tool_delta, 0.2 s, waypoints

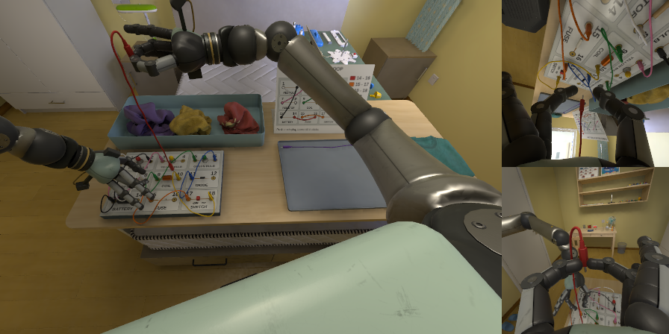R -241 191 410, -97 -1 -25, -25 0 97, 5, tips 0 -13 129, 23 83 143, 0 9 130, -23 82 143. L -338 510 331, 44 86 25, -49 0 87, 23, tips 0 21 145, 23 -103 129, 0 -19 146, -23 -103 129. Base. Head -19 54. Camera 685, 0 81 58, 100 0 0

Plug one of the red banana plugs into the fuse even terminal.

R500500500500500500495t500502499i500501500m500496498r500500500 L494497503495502490506t500504500i500499499m500496500r500500500 B500500500 E500500
